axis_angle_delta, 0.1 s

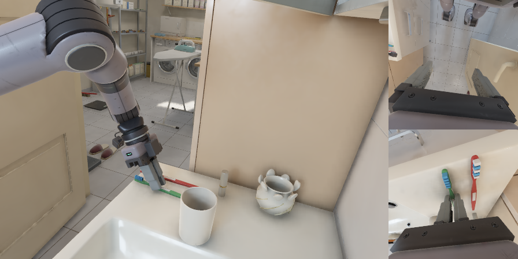R 413 -502 17, -3 -49 -87, 100 -7 0, 11. L 339 -34 339, 0 0 -100, 0 100 0, 94. Camera -85 -742 427, 87 27 -41, 34 -94 10

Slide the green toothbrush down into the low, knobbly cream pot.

right position: 0.0 -0.1 -0.2; rotation: -0.38 -0.92 -0.04 0.2; gripper: 0.0
left position: 0.0 0.0 0.0
